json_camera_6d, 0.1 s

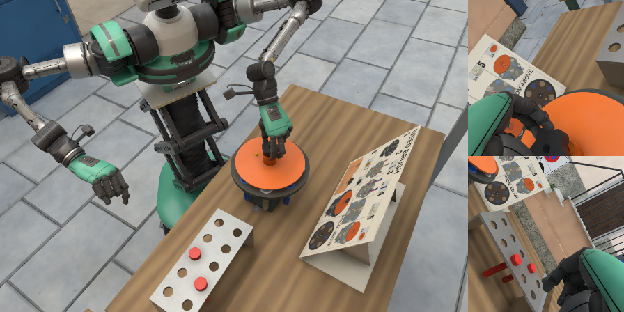R -302 112 869, 25 90 36, 91 -8 -42, 27, tips 15 18 124, 15 76 125, 7 44 74, -10 40 66, -21 39 60. L 106 -24 996, 5 65 76, -39 -69 61, 42, tips 15 -18 124, 24 -75 125, 6 -75 125, -10 -42 56, -22 -42 51. Base. Camera 966, -5 -65 -76
{"right": {"position": [-0.302, 0.112, 0.869], "rotation": [0.344, -0.429, 0.835, 0.906, -0.082, -0.416], "gripper": 0.027, "thumb": [0.015, 0.018, 0.124], "index": [0.015, 0.076, 0.125], "middle": [0.007, 0.044, 0.074], "ring": [-0.010, 0.040, 0.066], "little": [-0.021, 0.039, 0.060]}, "left": {"position": [0.106, -0.024, 0.996], "rotation": [-0.921, 0.320, -0.220, -0.386, -0.688, 0.614], "gripper": 0.042, "thumb": [0.015, -0.018, 0.124], "index": [0.024, -0.075, 0.125], "middle": [0.006, -0.075, 0.125], "ring": [-0.010, -0.042, 0.056], "little": [-0.022, -0.042, 0.051]}, "base": [0.000, 0.000, 0.000]}

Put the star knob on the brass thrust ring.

{"right": {"position": [-0.302, 0.112, 0.870], "rotation": [0.345, -0.429, 0.835, 0.906, -0.082, -0.416], "gripper": 0.027, "thumb": [0.015, 0.018, 0.124], "index": [0.015, 0.076, 0.125], "middle": [0.007, 0.044, 0.073], "ring": [-0.010, 0.040, 0.066], "little": [-0.021, 0.039, 0.060]}, "left": {"position": [0.107, -0.023, 0.995], "rotation": [-0.998, -0.003, 0.057, 0.040, -0.754, 0.655], "gripper": 0.027, "thumb": [0.016, -0.037, 0.121], "index": [0.023, -0.065, 0.124], "middle": [0.006, -0.065, 0.122], "ring": [-0.011, -0.042, 0.057], "little": [-0.021, -0.041, 0.052]}, "base": [0.000, 0.000, 0.000]}
